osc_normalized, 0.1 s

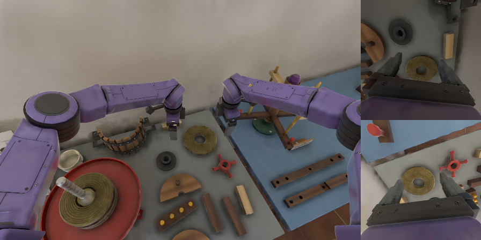R 578 -186 156, -1 0 -100, -97 -22 1, 94. L 562 28 148, -1 0 -100, 100 -2 -1, 94. Base. Head 0 52. Camera 126 0 760, 62 0 -79, 0 -100 0

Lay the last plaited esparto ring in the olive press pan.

[0.015, -0.002, -0.072, 0.001, -0.013, -0.013, -1.00, 0.016, -0.023, -0.060, 0.011, 0.001, 0.024, -1.00, 0.000, 0.000, 0.000, 0.000, 0.000]
